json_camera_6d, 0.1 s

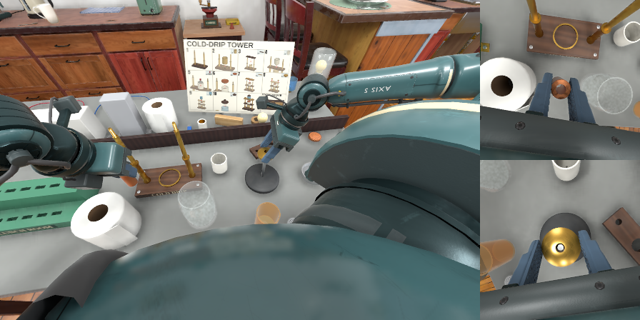R 76 -25 533, -39 58 71, 2 -77 64, 50. L -251 27 385, -2 26 96, 100 -3 3, 22. Base. Head -38 50. Camera 540, 0 -64 -77
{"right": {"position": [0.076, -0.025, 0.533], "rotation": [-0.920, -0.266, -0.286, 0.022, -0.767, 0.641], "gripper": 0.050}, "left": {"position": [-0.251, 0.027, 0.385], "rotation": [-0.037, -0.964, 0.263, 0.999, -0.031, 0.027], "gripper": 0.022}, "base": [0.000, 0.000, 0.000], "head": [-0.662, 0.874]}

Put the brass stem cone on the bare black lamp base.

{"right": {"position": [0.075, -0.020, 0.539], "rotation": [-0.920, -0.267, -0.287, 0.023, -0.766, 0.642], "gripper": 0.046}, "left": {"position": [-0.251, 0.027, 0.385], "rotation": [-0.037, -0.964, 0.262, 0.999, -0.031, 0.027], "gripper": 0.016}, "base": [0.000, 0.000, 0.000], "head": [-0.660, 0.873]}
